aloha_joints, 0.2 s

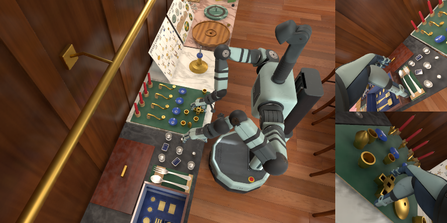R joints 112 -12 42 116 56 29 38, 424 -25 33, 0 0 -100, 100 -8 0, 80, tips 13 -7 104, 20 85 106, 5 85 105, -8 34 56. L joints 170 70 47 115 83 -11 -50, 423 370 355, 0 0 -100, -100 -1 0, 81, tips 13 10 103, 18 -89 104, 3 -89 105, -11 -90 102. Torso joints 718. Base. Camera 437 887 1344, 12 -55 -83, -98 -19 -2
[2.971, 1.229, 0.826, 2.006, 1.456, -0.194, -0.871, 1.00, 0.013, 0.010, 0.103, 0.018, -0.089, 0.104, 0.003, -0.089, 0.105, -0.011, -0.090, 0.102, 1.961, -0.204, 0.740, 2.017, 0.983, 0.513, 0.669, 0.99, 0.013, -0.007, 0.104, 0.020, 0.085, 0.106, 0.005, 0.085, 0.105, -0.008, 0.034, 0.056, 0.718, 0.000, 0.000, 0.000]

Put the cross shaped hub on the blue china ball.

[2.972, 1.230, 0.826, 2.006, 1.456, -0.194, -0.871, 1.00, 0.013, 0.010, 0.103, 0.018, -0.089, 0.104, 0.003, -0.089, 0.105, -0.011, -0.090, 0.102, 1.955, -0.219, 0.737, 2.014, 0.999, 0.518, 0.687, 0.87, 0.013, -0.001, 0.104, 0.020, 0.081, 0.106, 0.005, 0.080, 0.105, -0.008, 0.034, 0.055, 0.718, 0.000, 0.000, 0.000]
